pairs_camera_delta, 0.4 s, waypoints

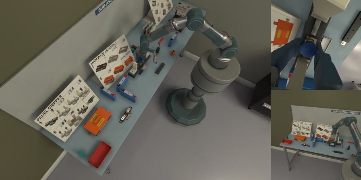R 60 -260 1511, -4 46 89, 89 41 -17, 35. Base. Camera 1334, 6 -47 -88

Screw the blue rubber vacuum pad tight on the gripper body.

position x=-12 y=+7 z=-5 rotation rx=-3.0 ry=+21.8 rz=+42.1 grip=-9 | base forward=+0 left=+1 turn_left=+0.0
